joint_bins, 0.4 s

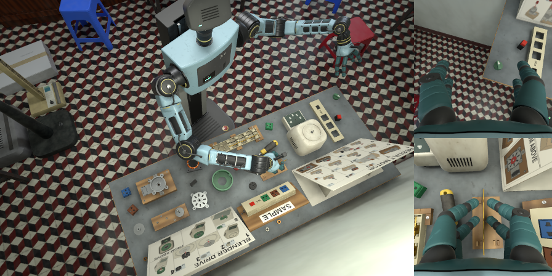R joints 52 20 -47 74 70 -71 53, 593 -21 880, 20 58 -79, 94 -33 -1, 13, tips 19 -14 131, 19 14 131, -19 14 132, -19 -14 131. L joints 2 52 33 88 -117 77 -112, 498 593 957, 67 -1 -74, -1 -100 0, 112, tips 19 66 131, 19 -66 131, -19 -66 131, -19 66 131. Torso joints 672. Base. Camera 600 -467 2043, -26 22 -94, 67 74 -1

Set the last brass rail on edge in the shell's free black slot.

128 128 128 127 128 129 127 28 128 128 128 128 128 128 128 128 128 128 128 128 128 128 128 128 128 128 128 255 128 128 128 128 128 128 128 128 128 128 128 128 128 128 128 128
